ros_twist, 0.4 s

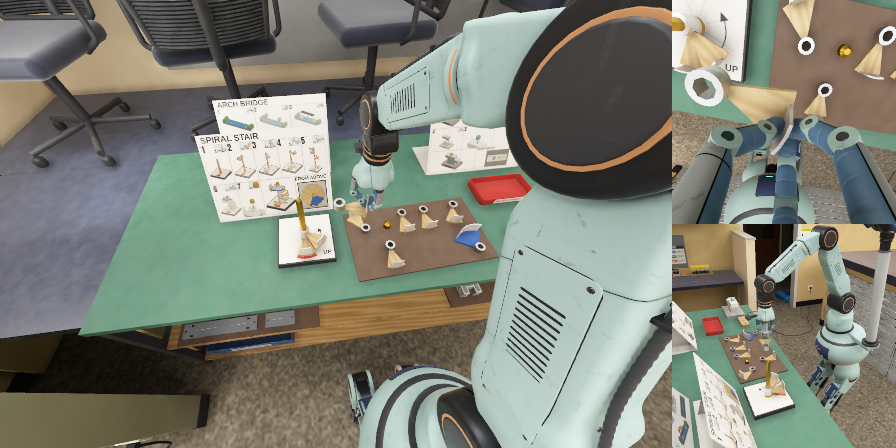R 447 62 238, 0 1 -100, -30 -95 -1, 0, tips 0 -7 146, 6 6 144, -5 6 145. Base. Camera 44 201 726, 58 -8 -81, -13 -99 0

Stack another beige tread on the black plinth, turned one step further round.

twist: {linear: {x: 0.096, y: 0.202, z: 0.098}, angular: {x: 0.00, y: -0.01, z: 0.75}}
gripper: {position: 0.027}
thumb: {thumb_x: 0.000, thumb_y: 0.000, thumb_z: 0.000}
index: {index_x: 0.000, index_y: 0.000, index_z: 0.000}
middle: {middle_x: 0.000, middle_y: 0.000, middle_z: 0.000}
cmd_vel: {linear: {x: 0.000, y: 0.000}, angular: {z: 0.000}}
